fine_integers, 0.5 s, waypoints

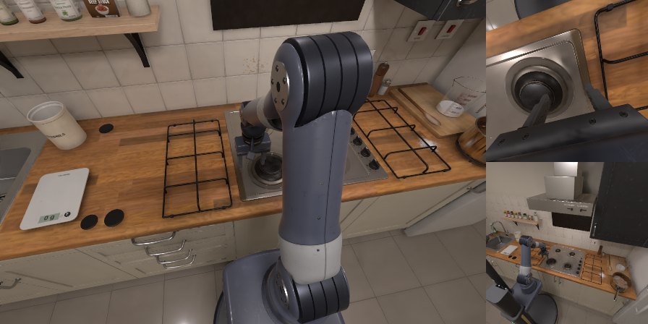R 470 29 74, 0 0 -100, -2 100 0, 70. Base. Head -10 52. Camera 15 141 675, 61 -11 -79, -17 -99 0
47027,2882,7426,255,-31384,18,6954,0,0,0,-1731,9063

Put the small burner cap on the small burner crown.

43579,22291,8480,5918,-30798,13,6954,-1,-2,-1,-1729,9063
